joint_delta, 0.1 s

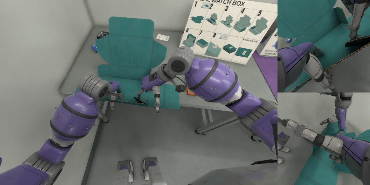R joints 41 39 -43 118 60 -82 -25, 350 -95 918, -4 -18 -98, 20 96 -18, 41, tips 123 19 41, 28 109 122, 5 40 64, -10 37 59. L joints 22 19 -31 120 11 -92 24, 369 82 878, -18 5 -98, -95 23 19, 96, tips 15 11 123, 21 -106 124, 4 -106 125, -13 -107 121. Torso joints 510. Base. Head -6 60. Camera 101 -7 1389, 50 -5 -87, -10 -99 0

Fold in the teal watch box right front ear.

R501499499500500499501501t500500500i500501499m500500500r500500500 L504498501489506495498500t500501500i500500500m499496500r500500500 B500500500
